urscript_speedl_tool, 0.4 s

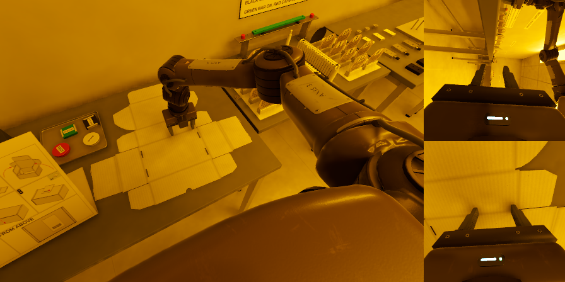R -115 652 488, -4 99 9, 93 0 37, 74. L -101 666 61, 56 0 83, 0 -100 0, 39. Base. Camera 668, 0 83 55, 100 0 0

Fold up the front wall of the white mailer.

speedl(in_tool([-0.112, 0.062, -0.008, -0.01, 0.00, 0.18]), a=5) # right
rq_move(83) # right
speedl(in_tool([0.000, 0.000, 0.000, 0.00, 0.00, 0.00]), a=5) # left
rq_move(164) # left
set_base([0.000, 0.000, 0.000])
